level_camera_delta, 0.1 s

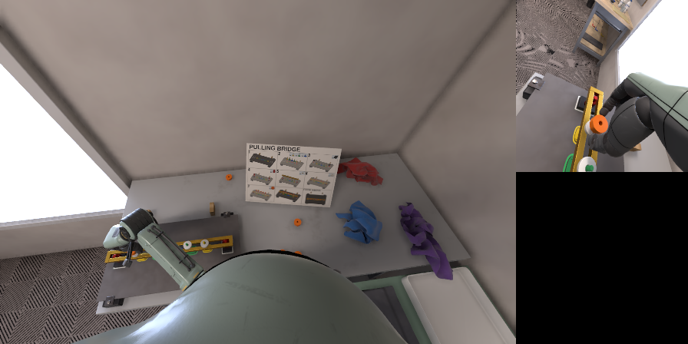R -473 811 251, 0 100 1, -99 0 11, 23, tips 19 27 149, 19 86 150, 8 53 89, -14 49 79. Base. Head 10 53. Camera 948, 0 80 61, 100 0 0

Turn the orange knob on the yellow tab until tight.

R499500500499467500499t500500500i500499500m500500500r500500500 B500500500 E499500
